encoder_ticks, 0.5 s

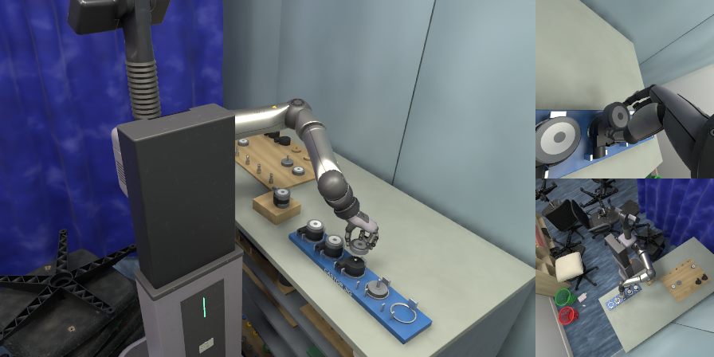R joints 64 108 -52 106 -57 67 96, -360 -367 98, 1 1 -100, -76 -65 -1, 29, tips 13 10 104, 13 67 105, 5 38 53, -8 37 46. Torso joints 702. Base. Camera -799 359 763, 64 -57 -51, -65 -76 4
2775,3281,1454,3253,1401,2814,3142,29,13,10,104,13,67,105,5,38,53,-8,37,46,702,0,0,2048

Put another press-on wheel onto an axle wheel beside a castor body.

2797,3318,1455,3244,1405,2792,3117,14,15,28,101,15,48,101,5,38,53,-8,37,46,702,0,0,2048
